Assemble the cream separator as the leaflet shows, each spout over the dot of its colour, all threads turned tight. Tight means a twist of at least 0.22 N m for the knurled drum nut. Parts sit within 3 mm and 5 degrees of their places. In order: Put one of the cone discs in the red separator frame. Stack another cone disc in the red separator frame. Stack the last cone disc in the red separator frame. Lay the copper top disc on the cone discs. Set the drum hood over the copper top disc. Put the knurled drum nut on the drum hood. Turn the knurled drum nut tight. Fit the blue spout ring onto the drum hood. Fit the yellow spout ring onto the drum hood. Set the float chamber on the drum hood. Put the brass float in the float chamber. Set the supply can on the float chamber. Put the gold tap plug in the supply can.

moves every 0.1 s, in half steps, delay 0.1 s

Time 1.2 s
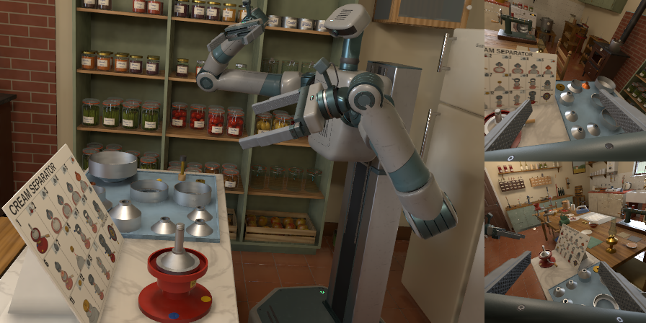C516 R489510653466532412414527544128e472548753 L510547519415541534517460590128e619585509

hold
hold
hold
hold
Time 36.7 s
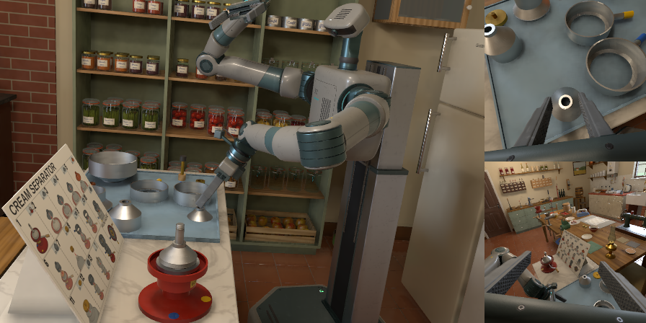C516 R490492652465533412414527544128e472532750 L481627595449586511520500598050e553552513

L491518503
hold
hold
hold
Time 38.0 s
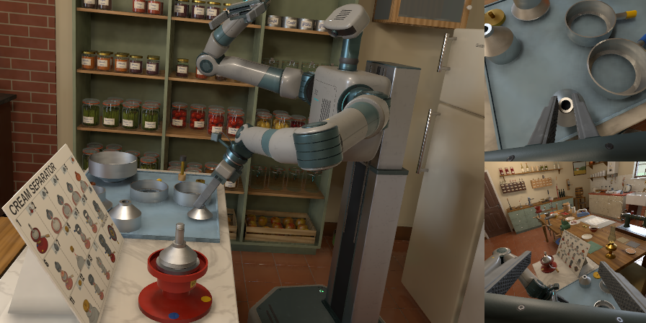C516 R490492652465533412414527544128e472532750 L480626595449585511520500598026e552552514

Re499506499 L499400431500482500500e551438472
L498410395500472500500e571444464
Re499506499 L497428371500466500500e582458464
L497442357500462500500e588472464
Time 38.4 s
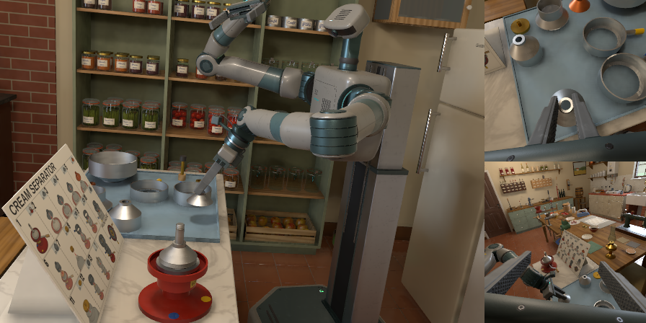C516 R490492652465532412414527544128e472532750 L479611581448585504508500600026e562543509

L497448351500462500500e585480470
L499450350499460501500e581482474
L497450349499460501500
L499452350497460500500
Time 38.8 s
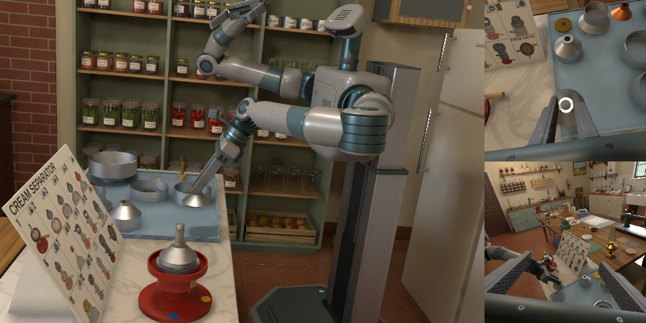C516 R490492652465533412414527544128e472532750 L478604557448585494487499599026e576540504

L499452350499460499500
L499452350499460499500
L499452350500460500500e540492492
L500450352499460501500e535488493
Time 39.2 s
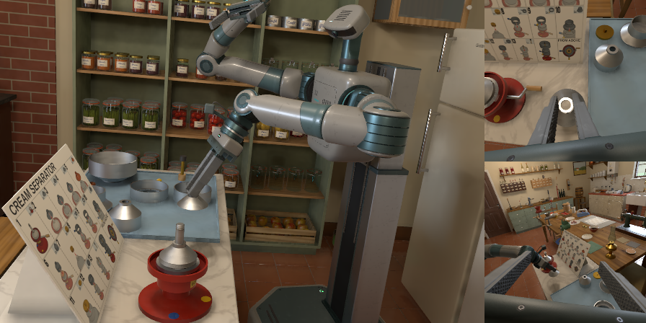C516 R490492652465533412414527544128e472532750 L478598536451586484468500595026e583539502

L502450350499460501500e523484497
L502452350497460500500
L502452350497460500500
L502452350497460500500
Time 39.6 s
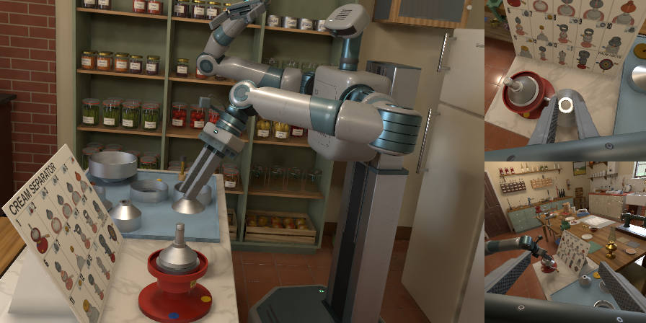C516 R490492652465533412414527544128e472532750 L478590512455586474449499586026e588537501

L501454356499462501500
L501456361499464501500
L501472381499468501500
L502500411497474500500
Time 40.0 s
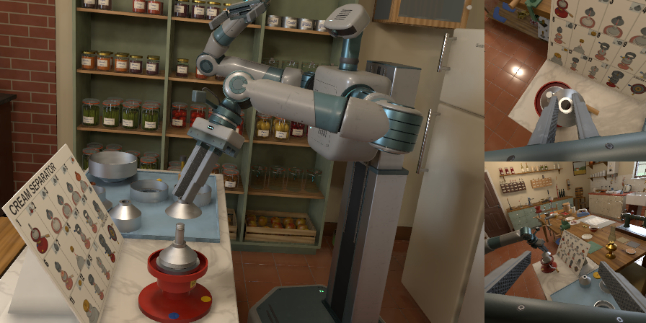C516 R490492652465533412414527544128e472532750 L478583486462586465431499572026e587536502

L502526445e483502503
L500544472497492500500
L502542490
L501526499
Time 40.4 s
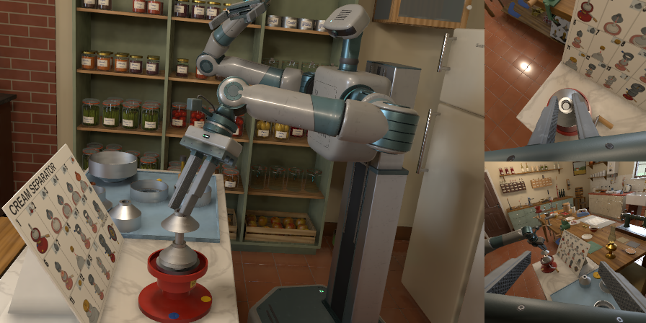C516 R490492652465533412414527544128e472532750 L478588479465585461426500567026e586537502

hold
hold
hold
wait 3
L501496504
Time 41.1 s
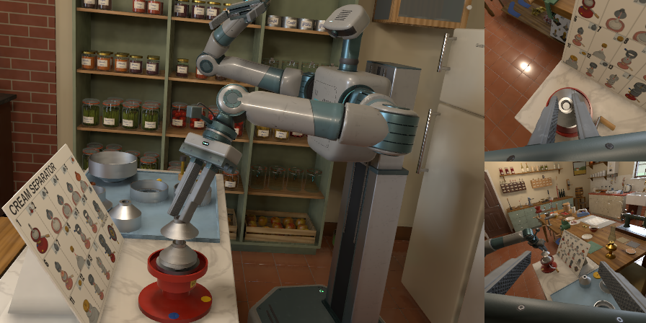C516 R490492652465533412414527544128e472532750 L478590479465585461426500567026e587538502

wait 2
L501502504
L501508504
L503516503
L501522501
L501528501
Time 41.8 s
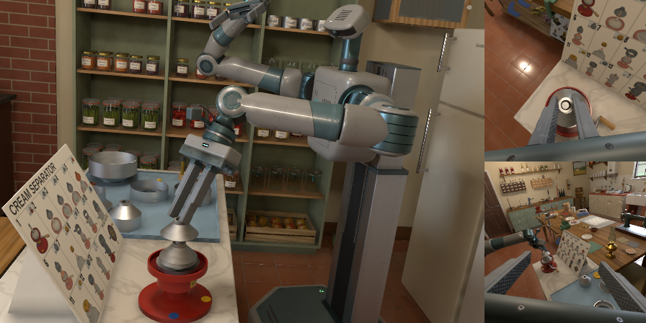C516 R490492652465533412414527544128e472532750 L478592479465585461426500567026e587538502

L501532501
L503536503
L503536503
L503530503
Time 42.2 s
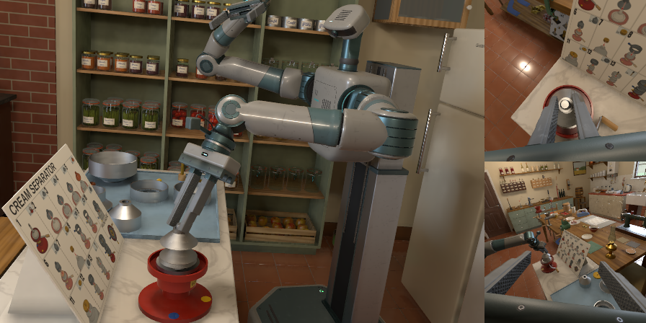C516 R490492652465533412414527544128e472532750 L478597479465585461426500567026e587540502

L501522501
L501512501
hold
hold
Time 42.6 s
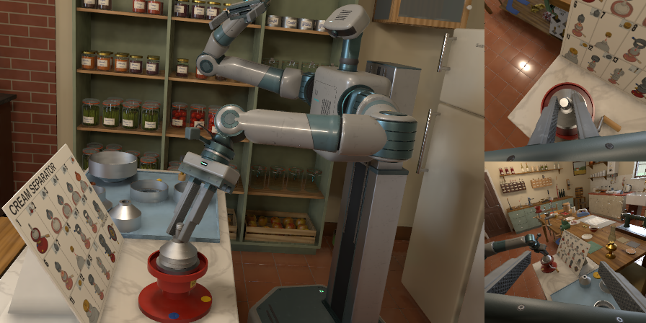C516 R490492652465533412414527544128e472532750 L478602479465585461426500567026e587541501

hold
hold
L501498504500500500516
hold
hold
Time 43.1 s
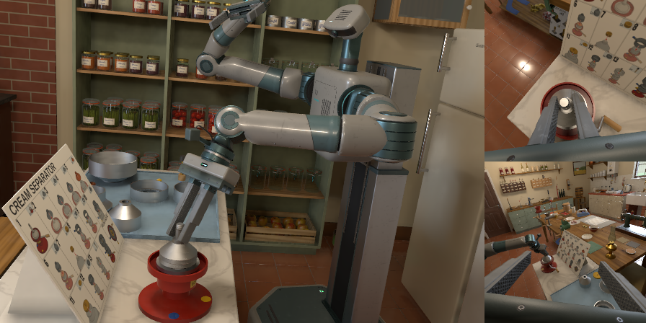C516 R490492652465533412414527544128e472532750 L478602479465585461426500567042e587541501

hold
L507486507
L515466516
L521440533499500501508
L523416555499502501500
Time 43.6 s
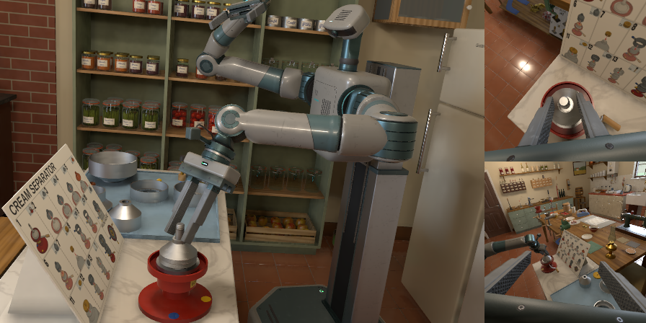C516 R490492652465533412414527544128e472532750 L479600480465585461426500567042e588541501

L509420581499506501500e501472501
L482446604499512504500
L454480621497518506500
L432506628497522506500
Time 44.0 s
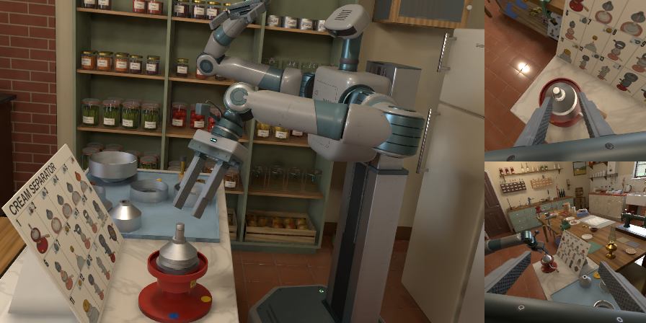C516 R490492652465533412414527544128e472532750 L480589490463585462428499569050e589538501

L425520629497524506500
L422524629499524507500e416500520
L422524629497524508500e418500522
L422524629497524508500e413502526
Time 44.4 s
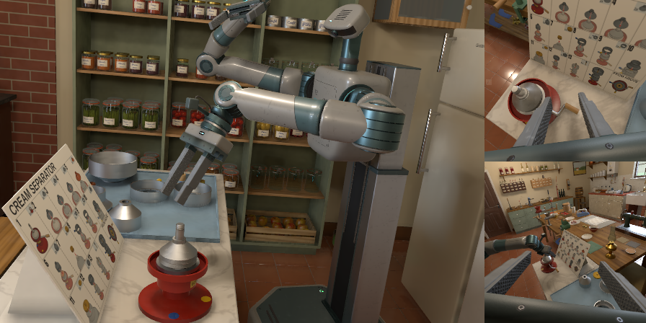C516 R490492652465533412414527544128e472532750 L467592513455582466438498578050e575537504

L421524631497524508500e409508530
L421526631499524507500e402512537
L421526631499524507500e405510540
L422526629497524508500e402514546
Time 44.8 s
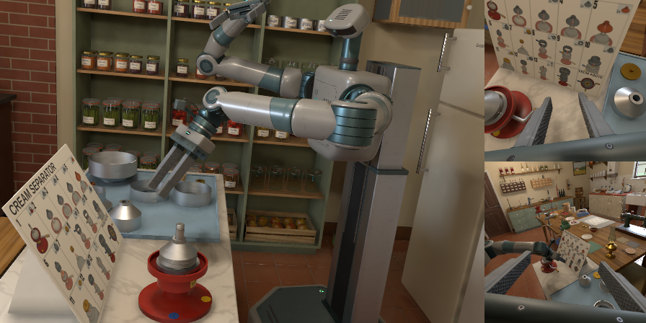C516 R490492652465533412414527544128e472532750 L454596533447580471448497586050e561538509

L422526629497522508500e405514549
L422526629497524508500e406514553
L422526629497524508500
L422526629497524508500
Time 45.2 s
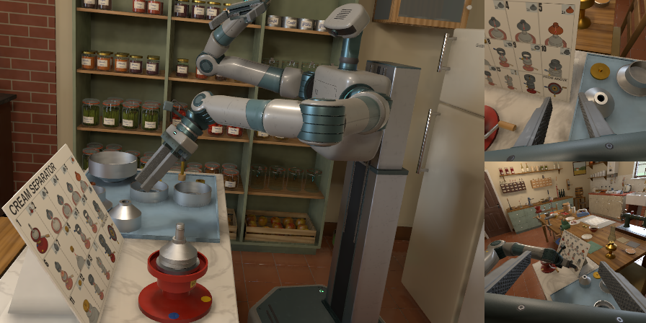C516 R490492652465533412414527544128e472532750 L443600550442578476458497591050e549539515

L422524629497524508500
L422526629497524508500e410526571
L422526629497524508500e413526574
L422524629497522508500e416522580
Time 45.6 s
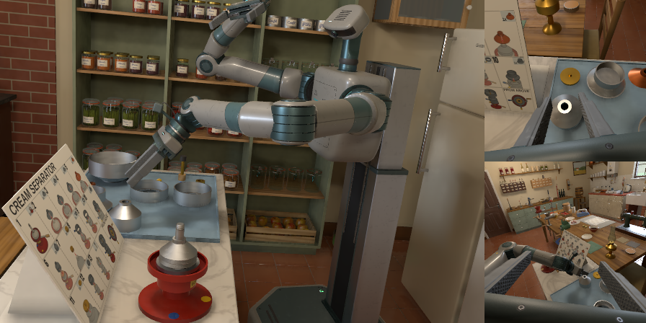C516 R490492652465533412414527544128e472532750 L429605573435574483472497596050e532544528

L424526631497522508500e421526583
L424524631497524508500e424528588
L425526629497524508500e428532590
L425526629497524508500e433534594
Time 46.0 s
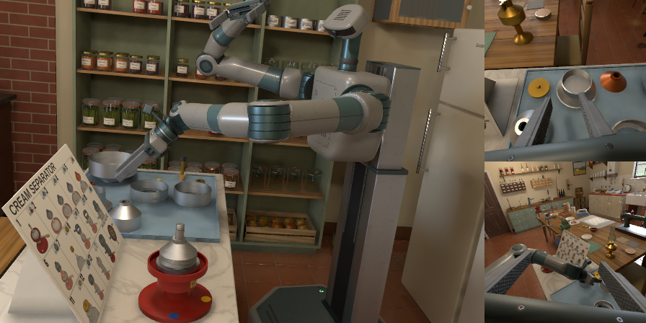C516 R490492652465533412414527544128e472531750 L416610594431572490484498599050e519547541

L425528627497524508500e437530596
L425524624497522508500
L434520610497520508500
L448514590499516507500
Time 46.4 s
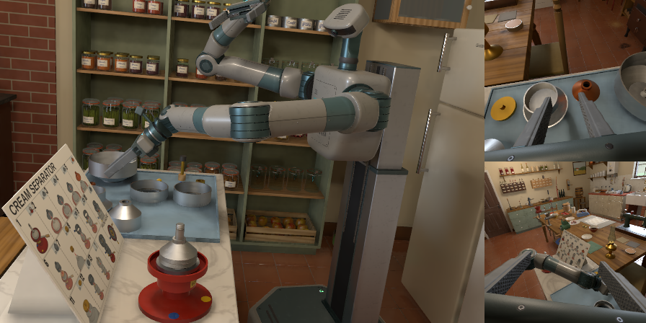C516 R490492652465533412414527544128e472532750 L404615614428569498497500600050e509552557

L465508562500512506500
L483504534
hold
hold
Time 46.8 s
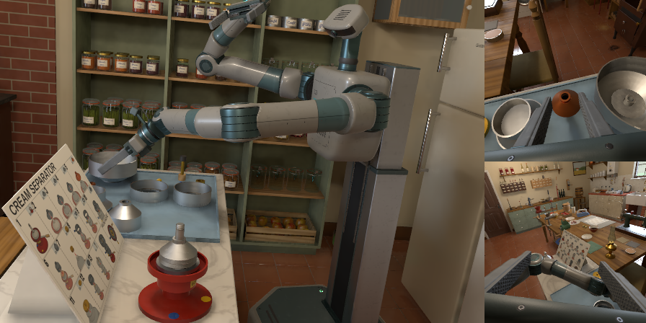C516 R490492652465532412414527544128e472532750 L398617624426567502503500600050e507554563

hold
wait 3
L503498497
hold
L503498497
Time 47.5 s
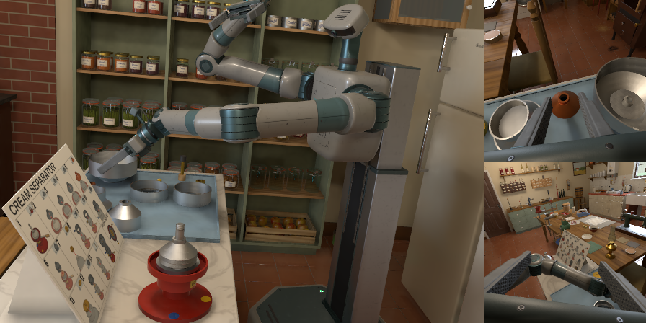C516 R490492652465532412414527544128e472532750 L398617624426567502503500600050e507554563

L503498497
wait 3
L493514496
L482530493
L468544493
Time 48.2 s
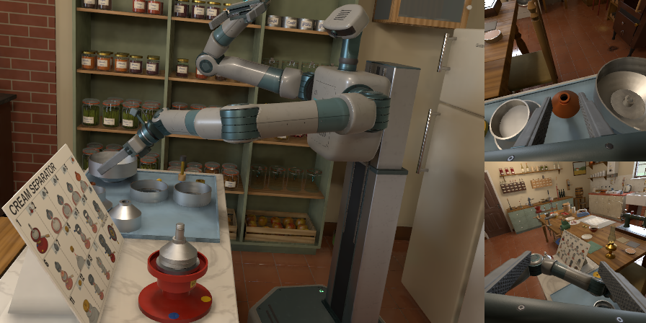C516 R490492652465532412414527544128e472532750 L397618624426567502503500600050e507556563

L459548495e485528542
L459544498
L465534498
L472526500
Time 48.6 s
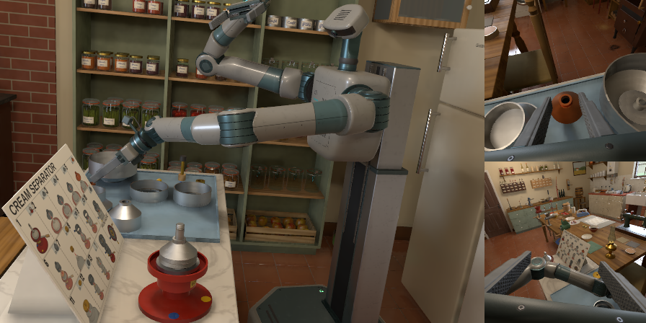C516 R490492652465532412414527544128e472532750 L390625623426567502503500600050e505560569

L479520498
hold
hold
hold
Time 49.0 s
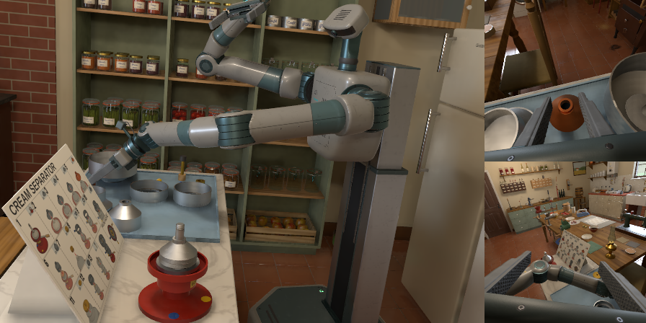C516 R490492652465532412414527544128e472532750 L387629623426567502503500600050e504561572

hold
L503498500500500500460
L503498500500500500460
L503498500500500500467
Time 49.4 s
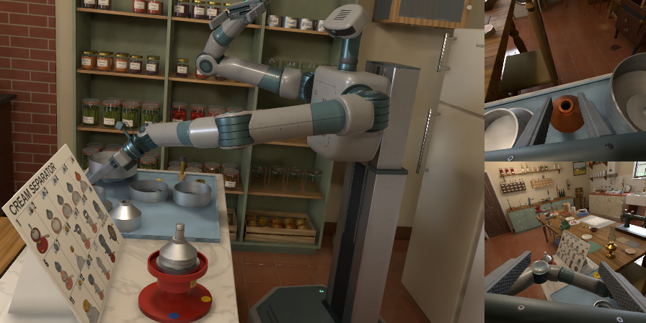C516 R490492652465532412414527544128e472532750 L387629623426567502503500600027e504562572

hold
L503494500
L501474499
L503446497
L507408487500498500500
